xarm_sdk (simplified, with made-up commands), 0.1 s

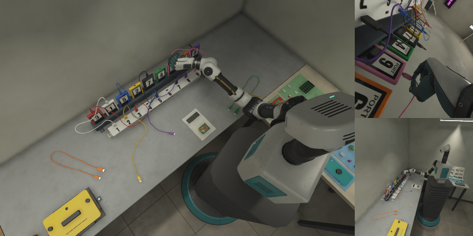R 648 -278 197, 97 -25 -8, 25 97 0, 0, tips 17 38 107, 19 52 108, 7 46 62, -10 43 56, -22 42 51. Base. Camera 180 305 1143, 22 -31 -93, -80 -60 1
arm.set_servo_cartesian([648.1, -277.7, 197.3, 176.8, 85.5, 162.5])
arm.set_gripper_position(0)
arm.move_thumb(17.2, 38.2, 106.8)
arm.move_index(19.1, 51.8, 108.5)
arm.move_middle(6.8, 45.5, 62.4)
arm.move_ring(-9.7, 42.8, 55.8)
arm.move_little(-22.4, 42.3, 50.6)
base.move(0.0, 0.0, 0.0)

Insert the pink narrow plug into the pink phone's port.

arm.set_servo_cartesian([647.0, -277.2, 190.8, 176.6, 85.2, 162.4])
arm.move_thumb(22.2, 64.1, 86.7)
arm.move_index(25.1, 27.9, 87.4)
arm.move_middle(6.8, 45.5, 62.3)
arm.move_ring(-9.9, 43.0, 56.4)
arm.move_little(-22.1, 42.3, 50.6)
